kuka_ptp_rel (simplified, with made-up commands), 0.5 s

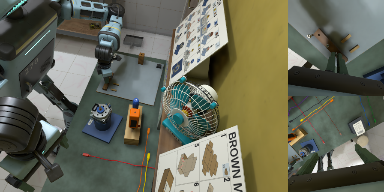R joints 150 52 -103 69 -74 116 -153, 499 -439 423, 0 -1 -100, -16 -99 0, 110. L joints 94 41 -90 124 73 -88 123, 370 146 47, 0 0 -100, 64 -77 0, 8. Torso joints 455. Base. Camera 728 -528 943, -11 58 -81, 95 30 9

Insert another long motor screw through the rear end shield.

R: PTP_REL {A1 -0.02, A2 0.00, A3 -0.01, A4 -0.06, A5 -0.02, A6 -0.01, A7 -0.06}
L: PTP_REL {A1 3.19, A2 -1.46, A3 3.26, A4 0.68, A5 5.00, A6 -3.47, A7 1.41}
L: GRIP(5.8)
